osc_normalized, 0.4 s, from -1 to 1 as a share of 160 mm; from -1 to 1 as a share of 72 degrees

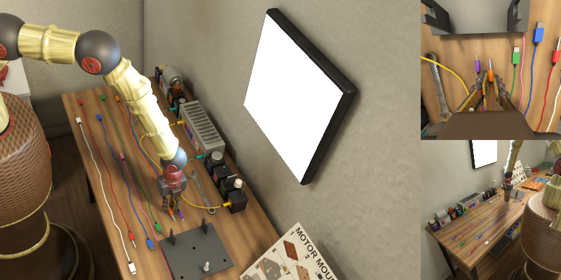R 546 -317 28, 0 0 -100, -100 -2 0, 12. Base. Camera 199 -1050 1290, 37 57 -73, 90 -42 12

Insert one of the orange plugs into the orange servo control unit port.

[0.144, 0.298, 0.360, 0.002, -0.002, 0.330, 1.00, 0.000, 0.000, 0.000]
